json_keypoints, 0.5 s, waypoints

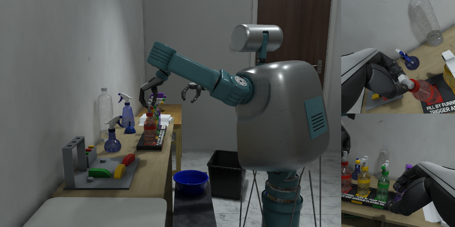R 578 -28 950, -4 64 -77, 81 47 35, 32, tips 15 24 124, 21 70 125, 4 71 125. L 539 298 968, 0 0 -100, -53 -85 0, 12, tips 15 -32 124, 24 -58 126, 6 -58 125. Base. Camera -521 1212 1225, 69 -69 -21, -71 -71 -2
{"right": {"points": [583.4, -104.6, 1042.1, 557.5, -39.9, 941.1, 599.4, -15.5, 959.2], "thumb": [15.1, 23.5, 124.2], "index": [21.4, 69.8, 125.4], "middle": [4.0, 70.7, 125.5]}, "left": {"points": [539.6, 298.3, 1088.1, 531.0, 285.0, 968.1, 547.8, 312.0, 968.1], "thumb": [15.1, -31.5, 124.3], "index": [24.2, -58.3, 125.9], "middle": [5.8, -58.2, 124.8]}, "base": [0.0, 0.0, 0.000]}

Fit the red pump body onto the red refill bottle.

{"right": {"points": [583.3, -104.4, 1042.2, 557.5, -39.7, 941.1, 599.4, -15.4, 959.2], "thumb": [15.0, 23.4, 124.2], "index": [21.4, 70.0, 125.4], "middle": [4.0, 70.7, 125.4]}, "left": {"points": [541.8, 300.2, 1087.0, 532.0, 298.6, 967.0, 551.6, 302.4, 967.0], "thumb": [17.3, -51.2, 117.6], "index": [22.0, -47.6, 122.1], "middle": [5.4, -50.7, 121.3]}}
